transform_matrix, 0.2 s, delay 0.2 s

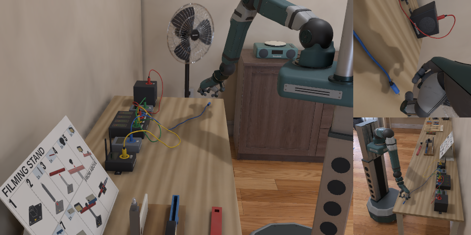R 579 -321 49, 3 -50 -86, 100 5 0, 13, tips 17 27 106, 17 67 107, 6 44 74. Base. Camera -105 1453 698, 41 -83 -38, -90 -44 1
matrix: -0.047 0.999 0.028 0.579 0.863 0.055 -0.502 -0.321 -0.503 0.000 -0.864 0.049; gripper: 0.013; thumb: 0.017 0.027 0.106; index: 0.017 0.067 0.107; middle: 0.006 0.044 0.074
base: 0.000 0.000 0.000

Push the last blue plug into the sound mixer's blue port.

matrix: -0.047 0.999 0.025 0.579 0.863 0.053 -0.502 -0.324 -0.503 -0.002 -0.864 0.013; index: 0.018 0.066 0.107; middle: 0.007 0.043 0.074
